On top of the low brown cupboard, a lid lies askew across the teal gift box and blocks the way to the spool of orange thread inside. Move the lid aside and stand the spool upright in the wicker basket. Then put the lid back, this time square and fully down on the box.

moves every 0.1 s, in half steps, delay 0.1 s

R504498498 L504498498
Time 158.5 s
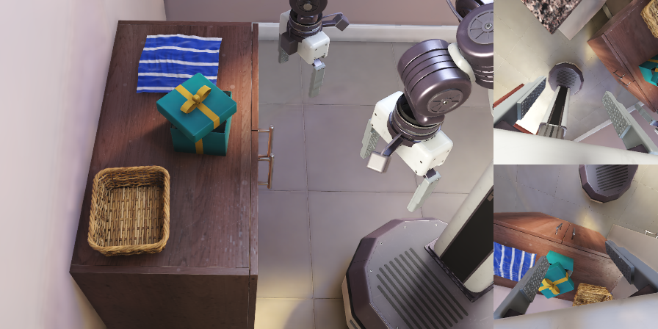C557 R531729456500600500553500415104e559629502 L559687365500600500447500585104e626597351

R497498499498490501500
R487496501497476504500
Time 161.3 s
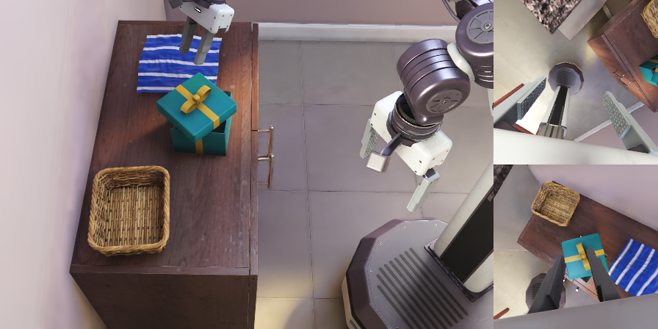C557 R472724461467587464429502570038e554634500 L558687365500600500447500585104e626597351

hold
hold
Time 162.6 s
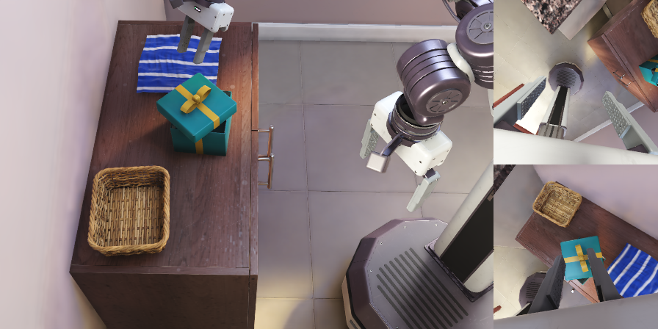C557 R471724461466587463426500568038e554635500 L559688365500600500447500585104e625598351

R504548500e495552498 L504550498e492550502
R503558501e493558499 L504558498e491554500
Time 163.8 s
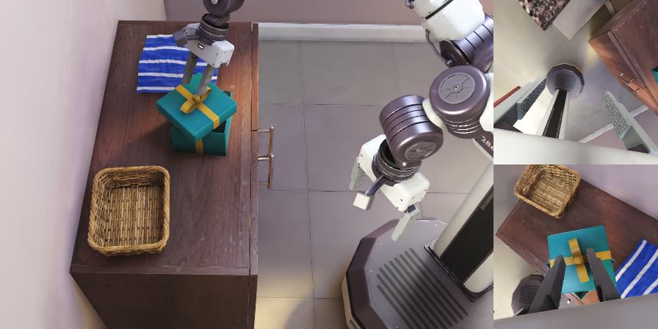C557 R471750461466587463426500568038e554660500 L558713365500600500447500585104e626623351

hold
hold
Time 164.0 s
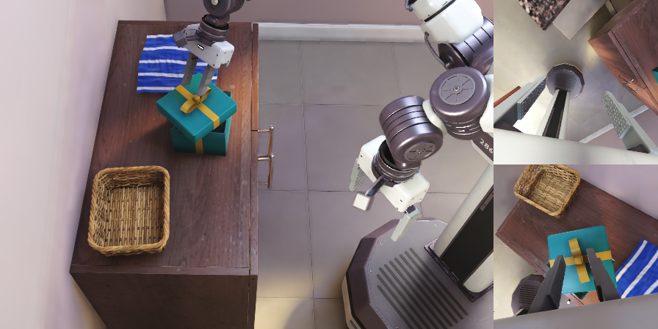C557 R471750461466587463426500567038e554660500 L559713365500600500447500585104e626623351

hold
R502508499
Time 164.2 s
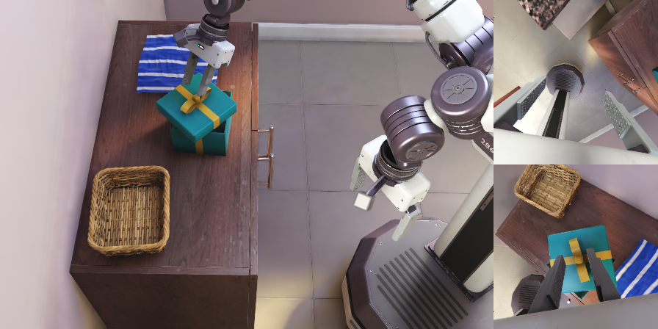C557 R471750461466587463426500568038e554660500 L559713365500600500447500585104e626623351

R503518501
R504528500
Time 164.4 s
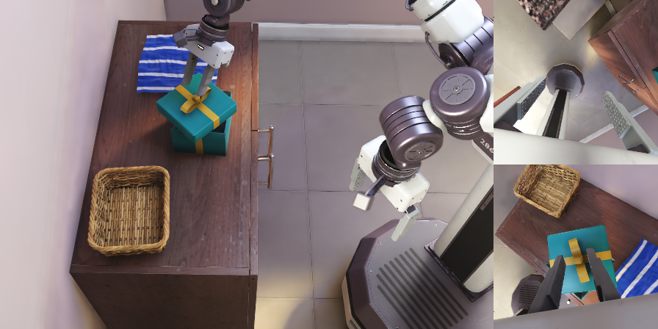C557 R471751461466587463426500568038e554661500 L559713365500600500447500585104e626623351

R502530499500502500500
R502532499
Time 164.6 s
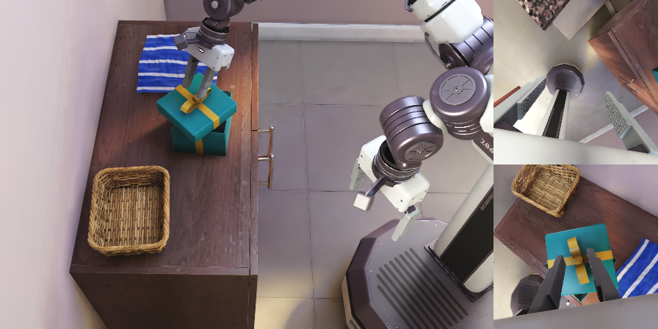C557 R471753461466587463426500568038e553662500 L559713365500600500447500585104e626623351

R502532499
R504530500
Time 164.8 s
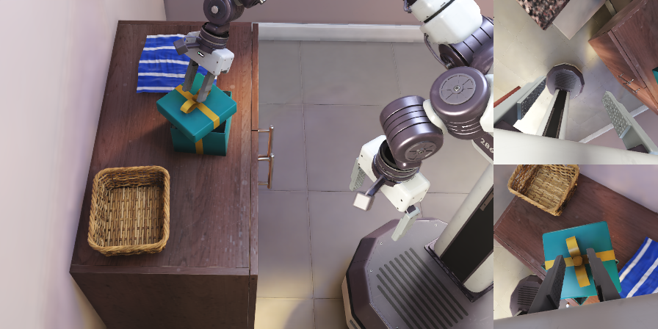C557 R471757461466587464427500568038e552664500 L559713365500600500447500585104e626623351

R504524500
R503512501499502503500
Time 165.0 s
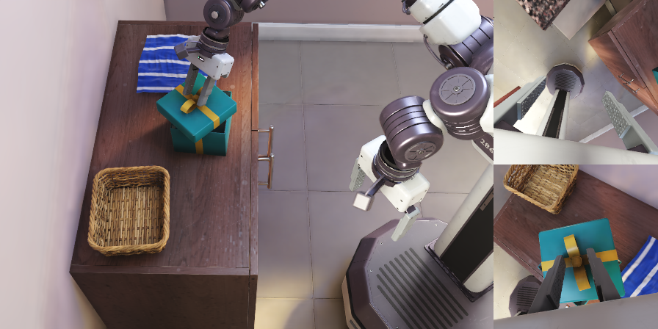C557 R471760461466587464427500568038e551665500 L559713365500600500447500585104e626623351

hold
hold
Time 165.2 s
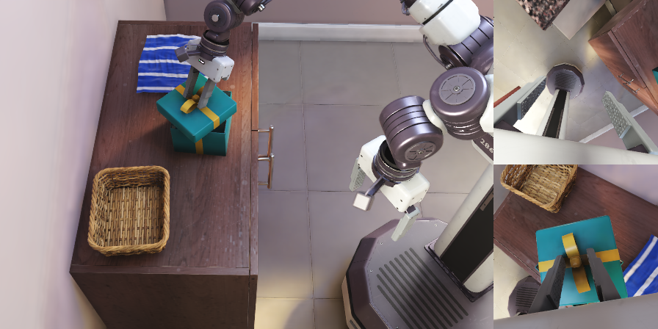C557 R471762461465586463427500569038e551666501 L559713365500600500447500585104e626623351

R504498498500500500473
hold
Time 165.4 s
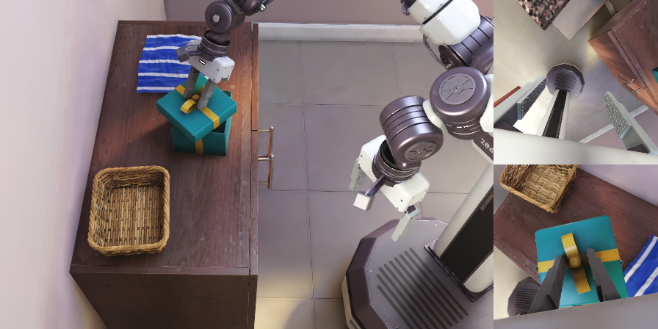C557 R471762461465586463427500569038e551666501 L559713365500600500447500585104e626623351

hold
hold
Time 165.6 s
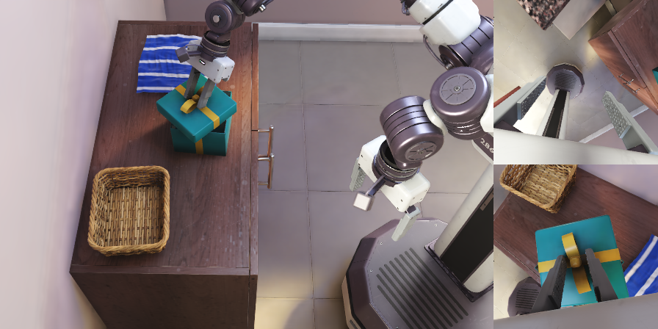C557 R471762461465586463427500569026e551667501 L559713365500600500447500585104e626623351

hold
hold
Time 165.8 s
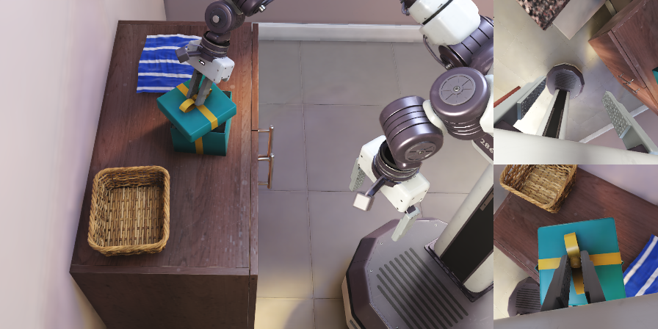C557 R471762461465586463427500569018e551667501 L559713365500600500447500585104e626623351

hold
hold
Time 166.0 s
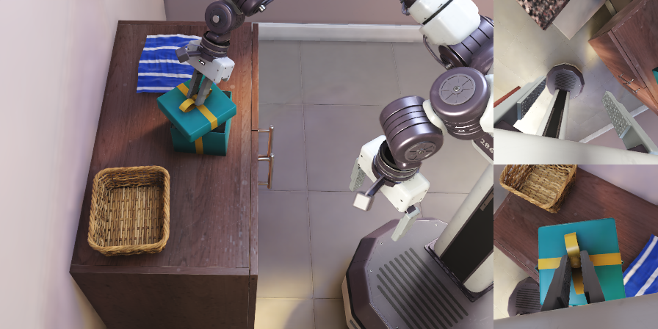C557 R471762461465586463427500569017e551667501 L559713365500600500447500585104e626623351

R503494501
R503484501
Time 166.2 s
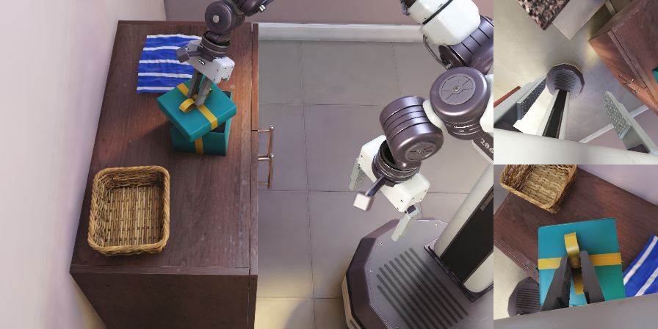C557 R471762461465586463427500569017e551666501 L559713365500600500447500585104e626623351

R504470503
R505462511500506500500
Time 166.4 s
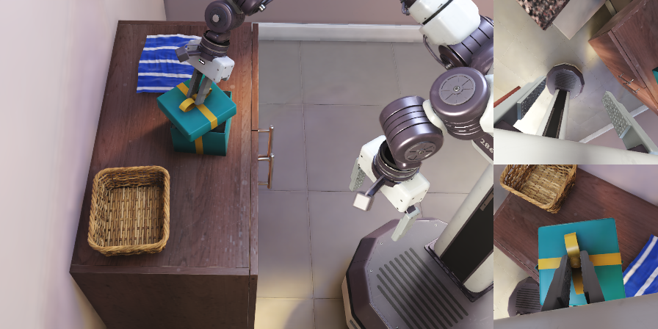C557 R471761462465586463427500569017e552665501 L559713365500600500447500585104e626623351

R507462525500514500500
R509476542500524500500
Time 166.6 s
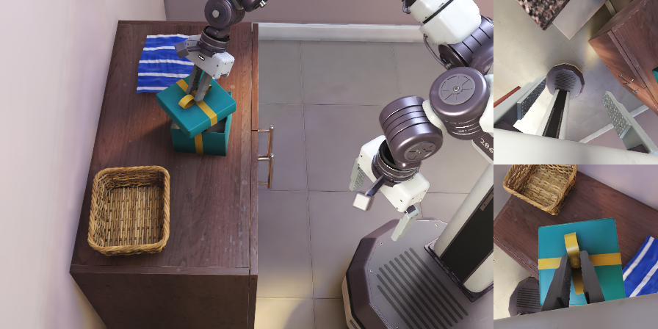C557 R471757463465586464429500571017e554663502 L559713365500600500447500585104e626623351

R509490557500530500500
R508498569502536499500
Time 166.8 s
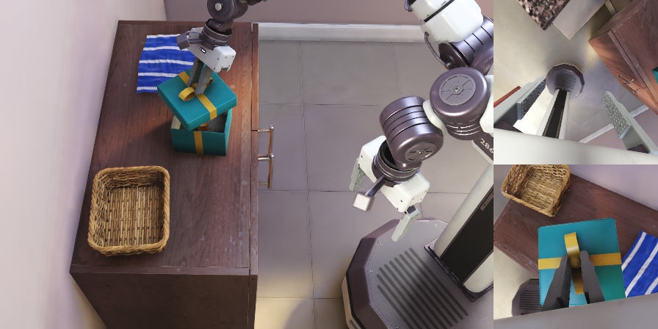C557 R472755466463586466433500574017e555663503 L559713365500600500447500585104e626623351

R509500575500538500500
R510498577500542500500
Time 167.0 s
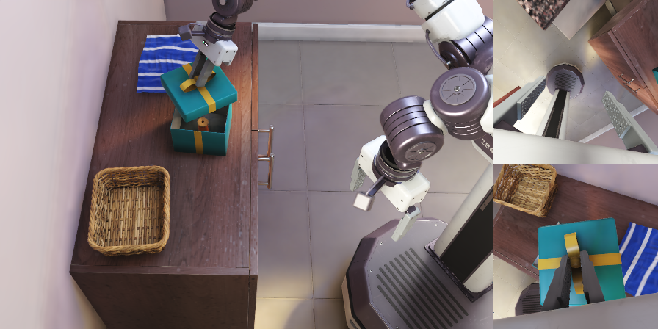C557 R472755474458587472445500583017e559663508 L559713365500600500447500585104e626623351

R512498578500542500500
R512498578502540499500 L504498498
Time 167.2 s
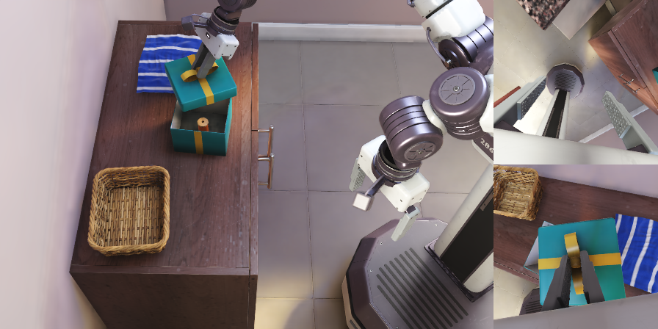C557 R473755482455586478457501590017e562664511 L559713365500600500447500585104e626623351

R512500578502540499500
R512500578501542502500
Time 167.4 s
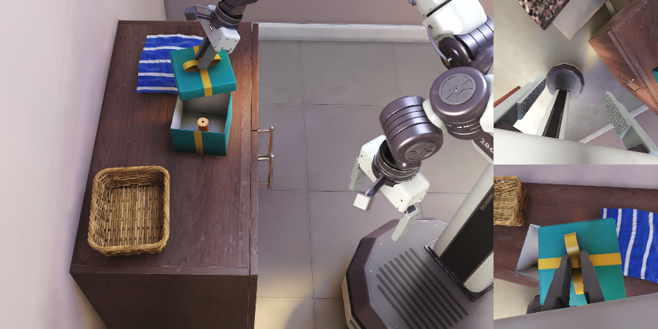C557 R474755489453587484469500595017e564664512 L559713365500600500447500585104e626623351

R514500577501542502500
R514500573500538500500
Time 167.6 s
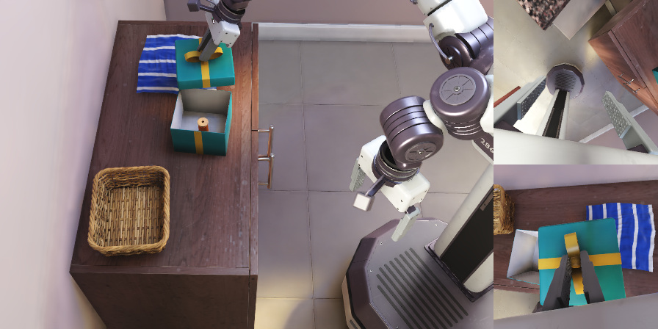C557 R474756495451587489479500598017e565664513 L559713365500600500447500585104e626623351

R512498567502534499500
R510498550502526499500
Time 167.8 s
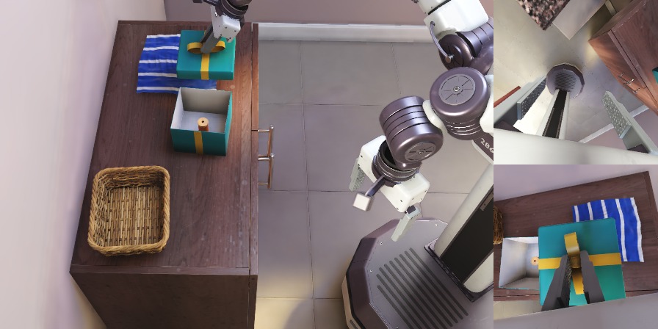C557 R476756504450586497495501600017e567664515 L559713365500600500447500585104e625623351

R509498533502518499500
R505496515
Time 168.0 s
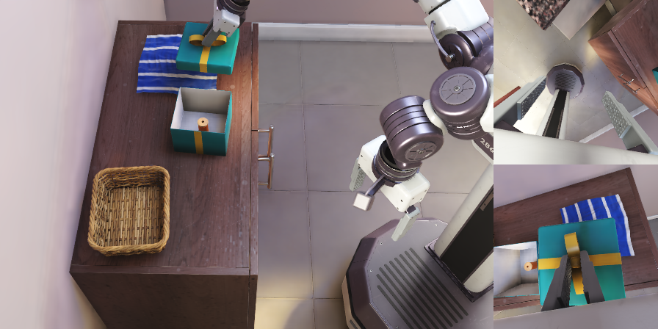C557 R476756508450587501502500600017e567664515 L559713365500600500447500585104e625623351

hold
hold
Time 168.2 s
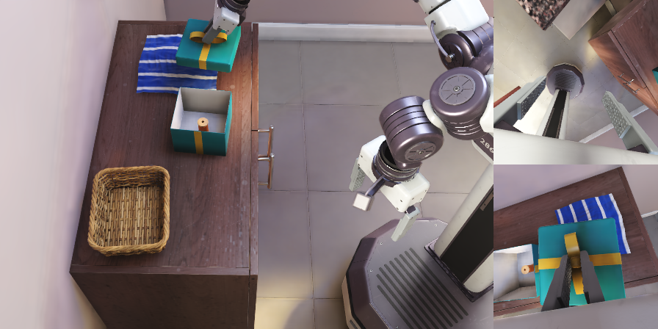C557 R476756510450587503506500600017e567664515 L559713365500600500447500585104e625623351

hold
R504510498
R504528498501498502500
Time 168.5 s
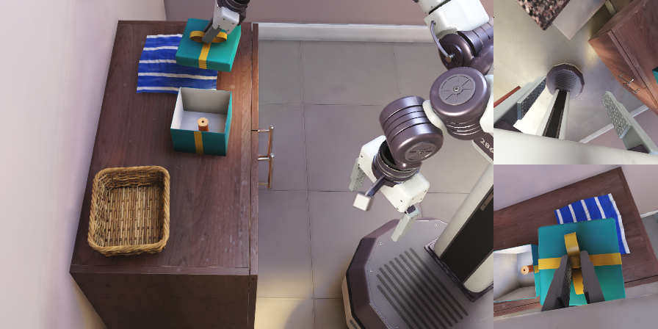C557 R476756510450587503506500600017e567664515 L559713365500600500447500585104e625623351

R504556498501494502500
R502578499498492501500
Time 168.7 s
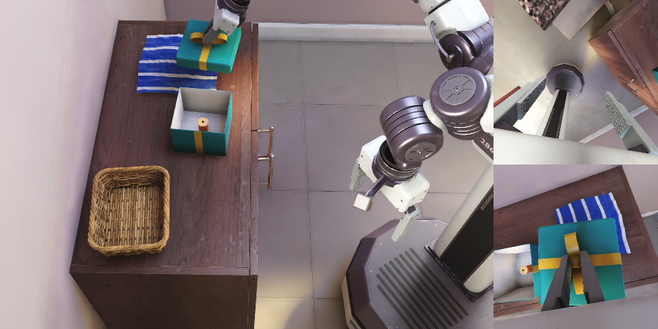C557 R476759510450587503505499600017e566667516 L559713365500600500447500585104e625623351

R502594499498490501500
R502598499500492500500
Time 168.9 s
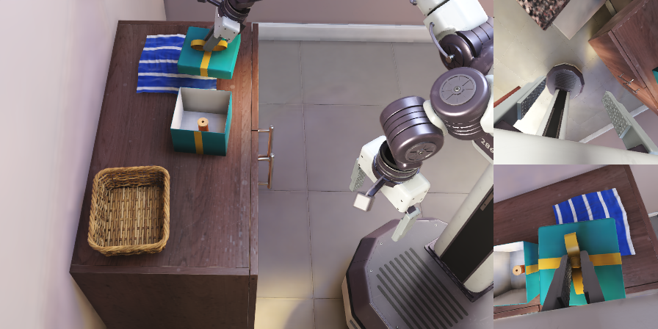C557 R476768509450587501502500600017e565673517 L559713365500600500447500585104e625623351

R504584498501492502500
R504564498
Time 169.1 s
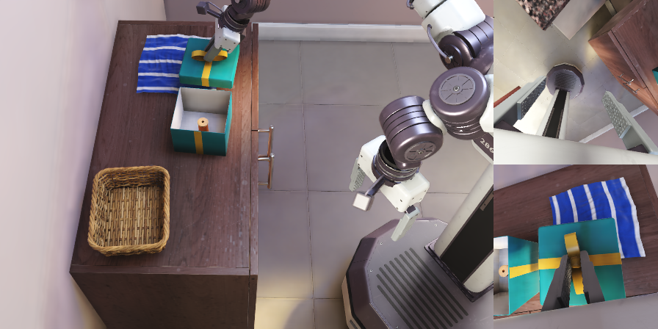C557 R476777509450587499499500600017e563680518 L558713365500600500447500585104e626623351

R504540498501496502500
R504526498500498500521
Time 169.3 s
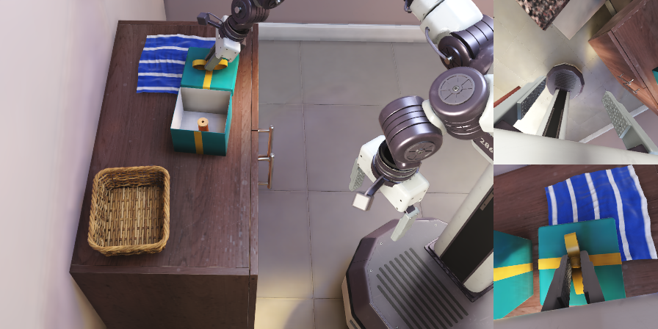C557 R476782509450587499498500600017e563682519 L558713365500600500447500585104e626623351

R504512500
hold
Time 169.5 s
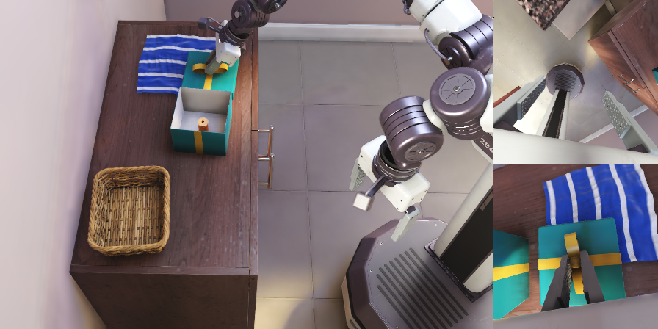C557 R476786509450587498497500600018e562685519 L559713365500600500447500585104e626623351

hold
hold
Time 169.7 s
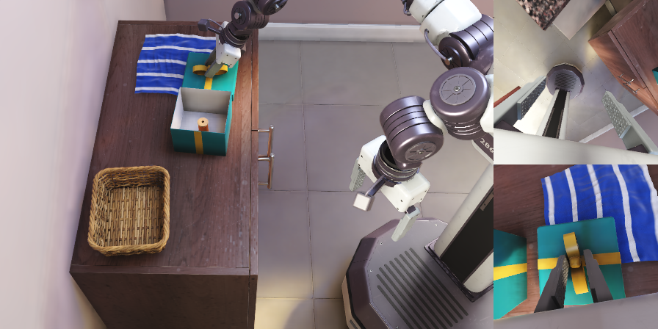C557 R476786509450587498497500600032e562686519 L559713365500600500447500585104e626623351

hold
hold
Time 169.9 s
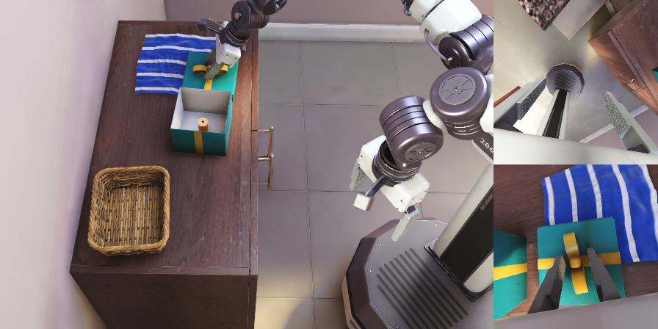C557 R476786509450587498497500600038e562686519 L559713365500600500447500585104e626623351

hold
R504482498
R504462498500500500509
R503432496
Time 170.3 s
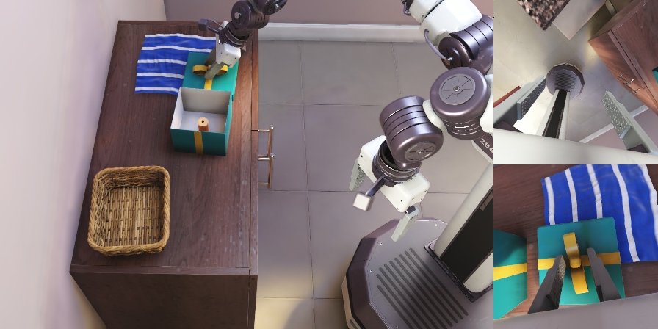C557 R476785509450587498497500600038e563684519 L558713365500600500447500585104e626623351

R506412493e507432486
R502404477500502500500e507430481
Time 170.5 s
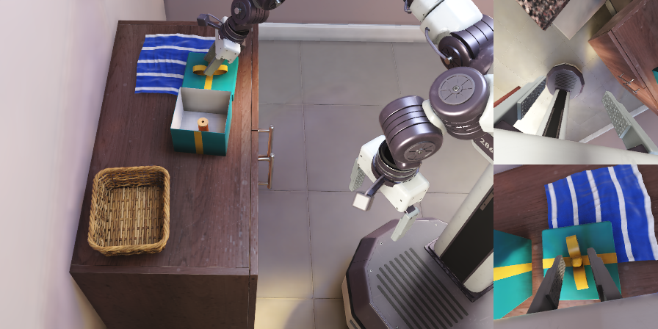C557 R476778509450587498497500600046e564677518 L558713365500600500447500585104e626623351

R501412455500504500500
R495438423499508498500
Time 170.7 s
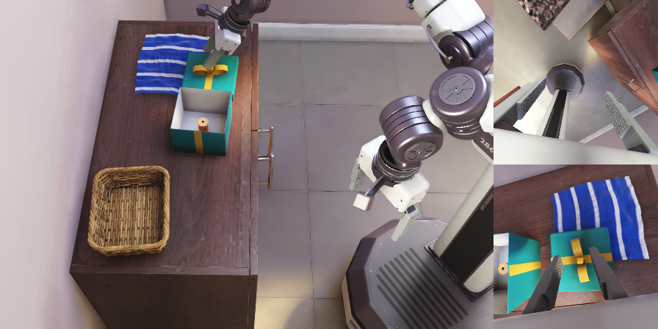C557 R476771508450587499497500600047e564673517 L559713365500600500447500585104e626623351

R493462400501510497500
R493484386500510496500
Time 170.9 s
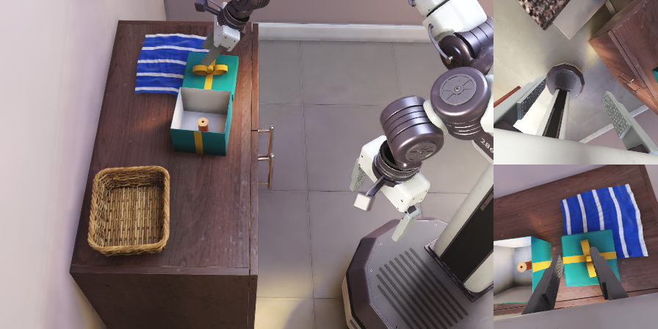C557 R475764499450587500500500600047e562668513 L559713365500600500447500585104e625623351

R492492380499510498500e441480430
R493498382499510498500
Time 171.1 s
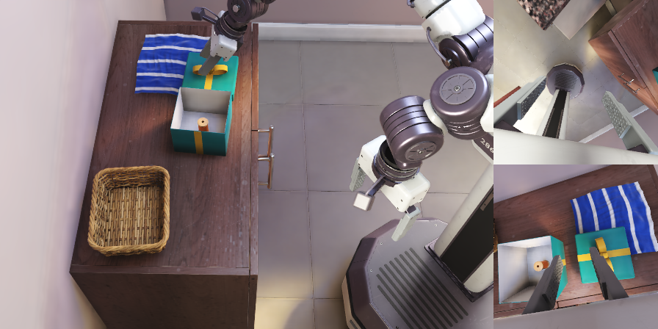C557 R475763491451587502503500600047e559668510 L559713365500600500447500585104e625623351

R494502384499510498500
R496516402499508498500
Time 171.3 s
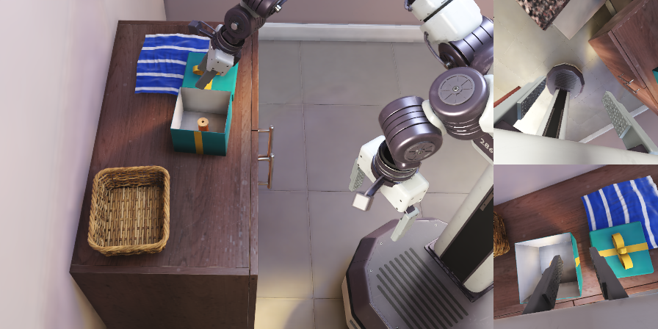C557 R473763477452588504508500600047e551664498 L558713365500600500447500585104e626624351

R497536428499506498500
R499558461
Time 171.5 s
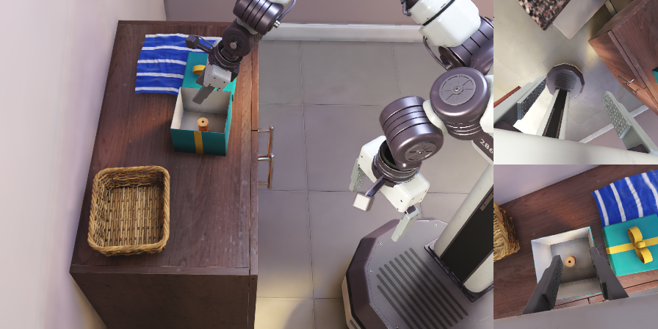C557 R473764469453588505510500600047e548663494 L559713364500600500447500585104e626624351

R500570482
R503564496
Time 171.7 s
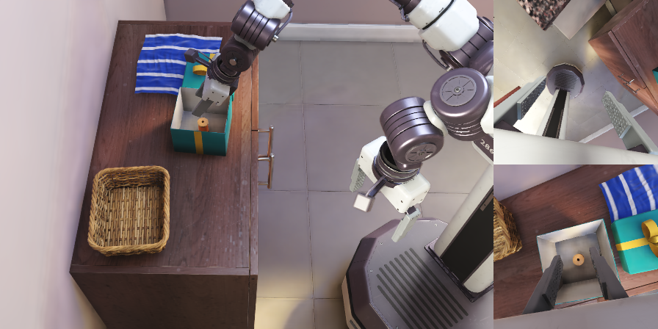C557 R472771464453588506511499599047e543667488 L559713364500600500447500585104e626624351

R502548499
R502522499
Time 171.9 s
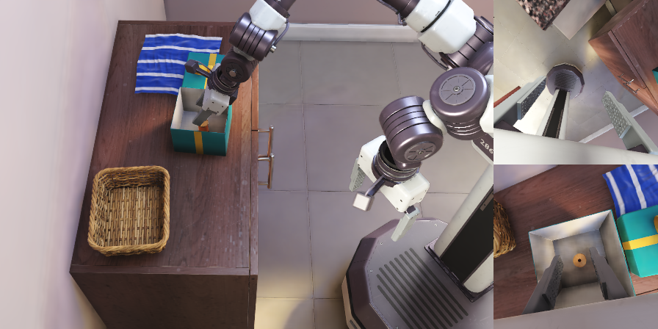C557 R472777464453588506511500599047e541670487 L558713365500600500447500585104e626624351

hold
hold
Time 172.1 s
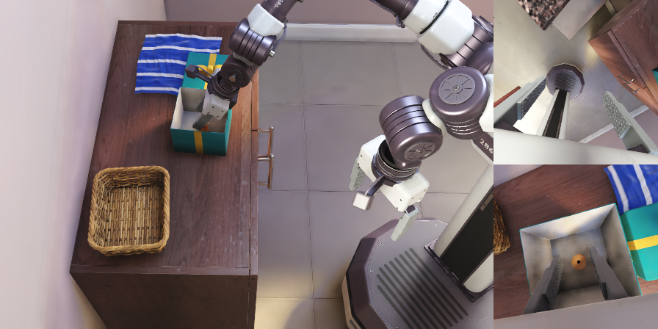C557 R472780464453588506511500599047e541671487 L558713365500600500447500585104e626623351

hold
R503498501
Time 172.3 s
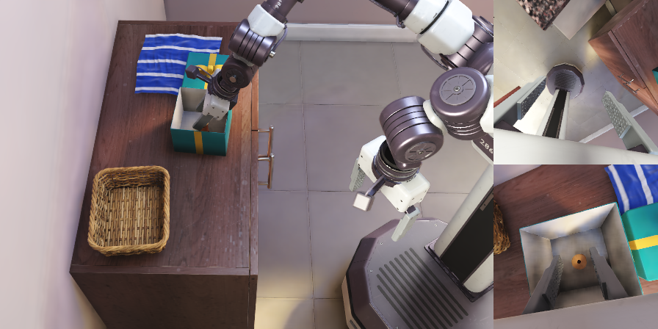C557 R472779464453588505511500599047e541671487 L559713365500600500447500585104e626623351

hold
hold
R503498501
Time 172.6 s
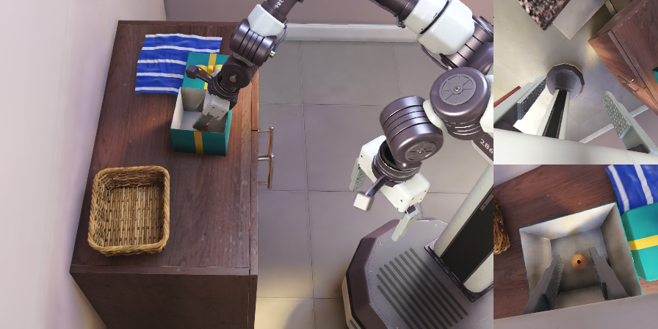C557 R472780464453588505511500599047e541671487 L559713365500600500447500585104e626624351

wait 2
R502502499500502504500
R502508499502502508500
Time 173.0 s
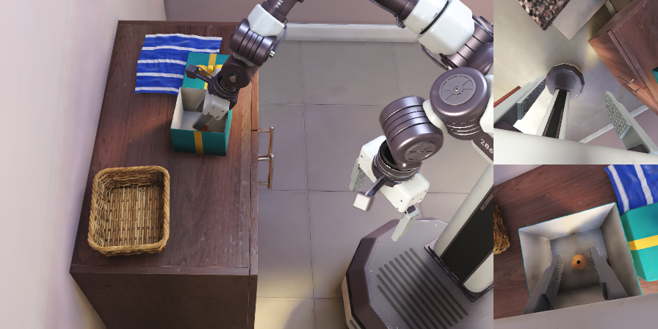C557 R472780464453588505511500599047e541671488 L559713365500600500447500585104e626624351

R503516501501500513500
R501518502502500514500
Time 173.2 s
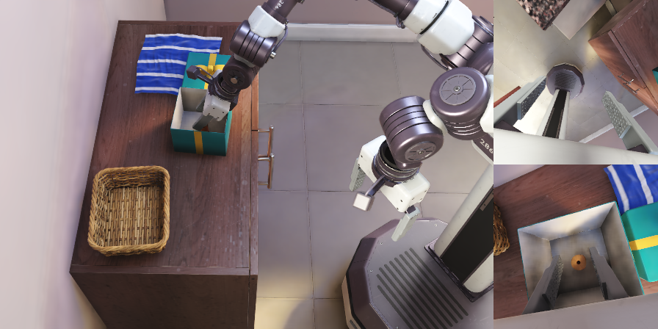C557 R472781464451587506512500599047e540673488 L559713365500600500447500585104e626624351

R504518503501500515500
R503512501501500511500
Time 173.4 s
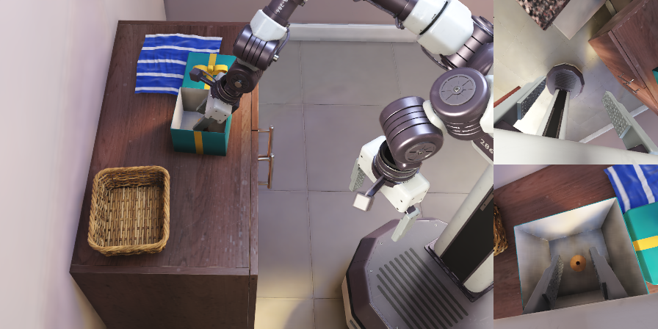C557 R472783465446584507512500599047e540675488 L559713365500600500447500585104e626624351

R503506501501500506500
hold
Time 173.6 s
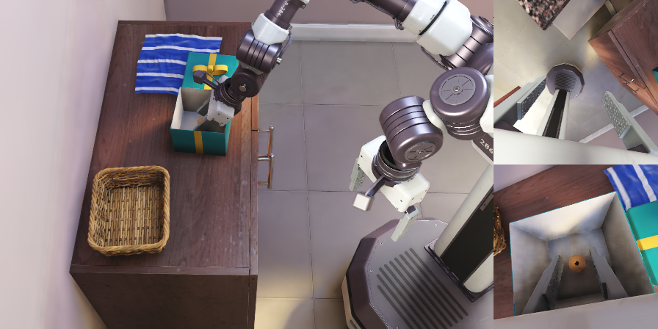C557 R472784465444582507512500599047e540676489 L559713365500600500447500585104e626624351

R504498498
R504496498498500501476
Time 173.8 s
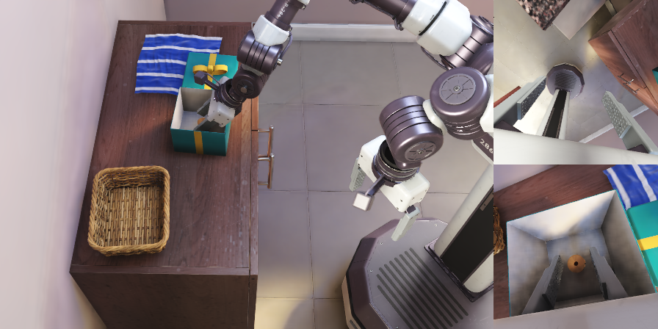C557 R472785465443582507512500599047e540676488 L559713365500600500447500585104e626624351

hold
hold
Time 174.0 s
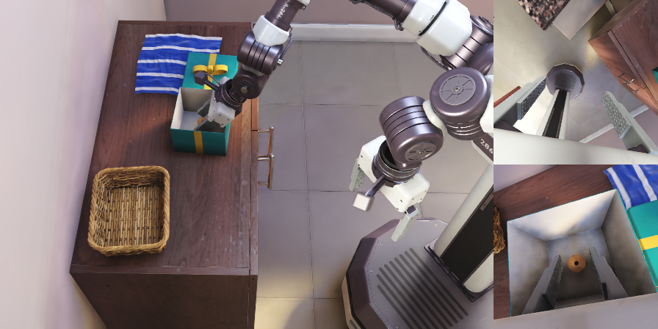C557 R472785465443582506512500599042e540676489 L559713365500600500447500585104e626624351

hold
hold
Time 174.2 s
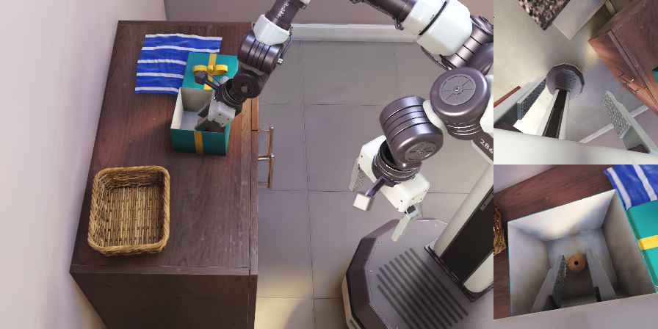C557 R472784465443582506512501599029e540676489 L559713365500600500447500585104e626624351

hold
R503496501
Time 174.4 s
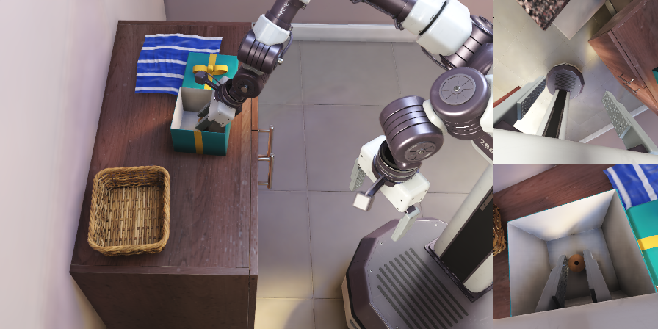C557 R472784465443582506512501599027e540676489 L559713365500600500447500585104e626624351

R503484501
R503464501
